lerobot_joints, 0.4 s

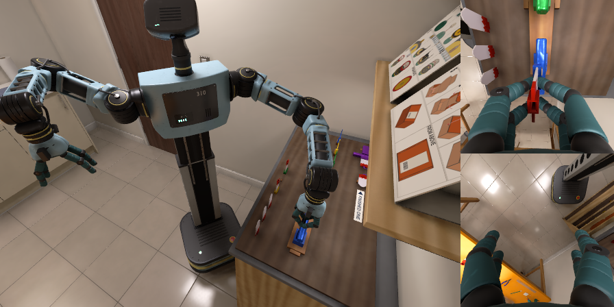R joints 64 135 -49 135 -62 92 97, 224 -431 1269, 0 0 -100, 0 100 0, 112, tips 19 -66 131, 19 66 131, -19 66 131, -19 -66 131. L joints 71 42 -79 76 -102 85 73, 548 250 1049, -2 -2 -100, 77 64 -3, 0, tips 19 5 129, 19 -7 130, -19 -5 130, -19 4 130. Torso joints 883. Base. Camera 832 -119 1725, -71 26 -66, 37 93 -3
{"right_j1.pos": 63.8, "right_j2.pos": 135.0, "right_j3.pos": -48.6, "right_j4.pos": 135.3, "right_j5.pos": -61.6, "right_j6.pos": 91.7, "right_j7.pos": 97.4, "right_grip.pos": 100, "right_thumb_x.pos": 18.6, "right_thumb_y.pos": -65.9, "right_thumb_z.pos": 131.1, "right_index_x.pos": 18.6, "right_index_y.pos": 65.7, "right_index_z.pos": 131.2, "right_middle_x.pos": -18.6, "right_middle_y.pos": 65.7, "right_middle_z.pos": 131.2, "right_ring_x.pos": -18.6, "right_ring_y.pos": -65.7, "right_ring_z.pos": 131.2, "left_j1.pos": 71.0, "left_j2.pos": 41.9, "left_j3.pos": -78.9, "left_j4.pos": 76.0, "left_j5.pos": -101.6, "left_j6.pos": 84.9, "left_j7.pos": 73.2, "left_grip.pos": 0, "left_thumb_x.pos": 18.5, "left_thumb_y.pos": 4.7, "left_thumb_z.pos": 129.4, "left_index_x.pos": 18.6, "left_index_y.pos": -7.0, "left_index_z.pos": 130.1, "left_middle_x.pos": -18.6, "left_middle_y.pos": -4.6, "left_middle_z.pos": 129.7, "left_ring_x.pos": -18.6, "left_ring_y.pos": 4.4, "left_ring_z.pos": 129.7, "t1.pos": 883.2, "forward.pos": 0.0, "left.pos": 0.0, "turn_left.pos": 0.0}

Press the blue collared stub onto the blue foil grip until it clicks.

{"right_j1.pos": 63.8, "right_j2.pos": 135.0, "right_j3.pos": -48.6, "right_j4.pos": 135.3, "right_j5.pos": -61.6, "right_j6.pos": 91.7, "right_j7.pos": 97.4, "right_grip.pos": 100, "right_thumb_x.pos": 18.6, "right_thumb_y.pos": -65.8, "right_thumb_z.pos": 131.2, "right_index_x.pos": 18.6, "right_index_y.pos": 65.7, "right_index_z.pos": 131.2, "right_middle_x.pos": -18.6, "right_middle_y.pos": 65.7, "right_middle_z.pos": 131.2, "right_ring_x.pos": -18.6, "right_ring_y.pos": -65.7, "right_ring_z.pos": 131.2, "left_j1.pos": 70.5, "left_j2.pos": 40.9, "left_j3.pos": -78.7, "left_j4.pos": 72.4, "left_j5.pos": -100.9, "left_j6.pos": 84.1, "left_j7.pos": 70.5, "left_grip.pos": 0, "left_thumb_x.pos": 18.5, "left_thumb_y.pos": -24.3, "left_thumb_z.pos": 108.3, "left_index_x.pos": 18.6, "left_index_y.pos": 35.9, "left_index_z.pos": 88.2, "left_middle_x.pos": -18.6, "left_middle_y.pos": 36.4, "left_middle_z.pos": 89.4, "left_ring_x.pos": -18.6, "left_ring_y.pos": -36.7, "left_ring_z.pos": 89.4, "t1.pos": 883.2, "forward.pos": -0.1, "left.pos": 0.0, "turn_left.pos": 0.0}
